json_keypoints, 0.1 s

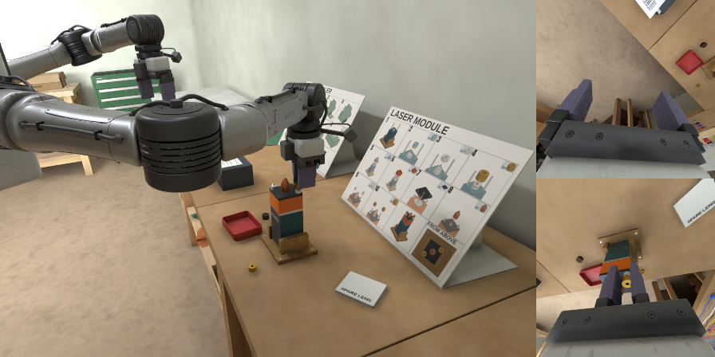R 453 -568 179, 0 0 -100, -55 -84 0, 16. L 441 -81 330, 0 0 -100, 0 -100 0, 94. Base. Camera -128 -963 495, 69 60 -40, 63 -77 -6
{"right": {"points": [452.9, -568.9, 298.6, 462.6, -553.1, 178.7, 442.7, -583.5, 178.6]}, "left": {"points": [441.3, -80.5, 450.5, 441.4, -137.5, 330.5, 441.3, -23.5, 330.5]}, "base": [0.0, 0.0, 0.000]}

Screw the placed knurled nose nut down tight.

{"right": {"points": [446.9, -572.8, 298.6, 461.5, -566.0, 178.6, 433.0, -580.3, 178.6]}, "left": {"points": [441.2, -80.4, 450.4, 441.3, -137.4, 330.4, 441.2, -23.4, 330.4]}, "base": [0.1, 0.1, 0.000]}
